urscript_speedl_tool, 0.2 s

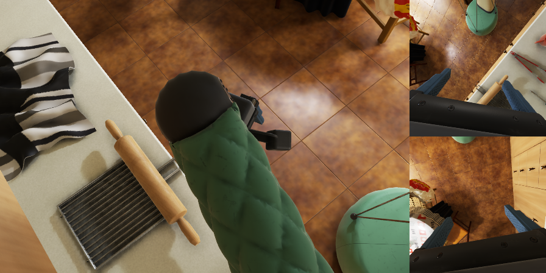R 195 462 902, 0 100 0, -79 0 -61, 110. L 21 566 222, 27 95 14, -47 25 -85, 110. Camera 1485, -6 91 40, 100 6 0

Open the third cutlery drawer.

speedl(in_tool([0.000, 0.000, 0.000, 0.00, 0.00, 0.00]), a=5) # right
rq_move(0) # right
speedl(in_tool([0.142, -0.057, 0.130, 0.16, 0.20, -0.32]), a=5) # left
rq_move(0) # left
